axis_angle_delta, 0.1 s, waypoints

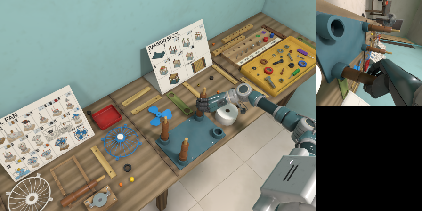R 622 -350 131, 83 15 -54, -18 98 0, 23, tips 15 29 124, 21 68 125, 4 65 125, -12 61 121, -27 63 109. Base. Camera 117 325 1181, 48 -37 -80, -61 -79 0

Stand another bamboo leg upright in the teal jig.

position: 0.0 0.1 -0.6; rotation: 0.86 0.41 -0.30 0.8; gripper: 0.8; thumb: 0.2 2.9 -1.1; index: -0.1 -1.9 -0.7; middle: 0.0 -1.0 -0.4; ring: 0.0 -0.2 -0.1; little: 0.0 0.1 0.0
base: 0.0 0.1 0.0
